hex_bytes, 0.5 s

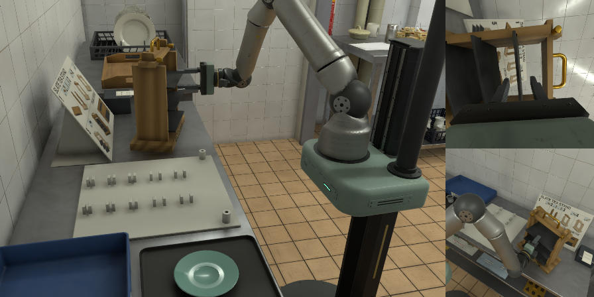R -143 423 1397, -99 1 -14, -1 -100 0, 44. Base. Camera 650, 1 45 89, 100 -2 0

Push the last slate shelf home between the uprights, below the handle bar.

8018043F480080080074C800800800
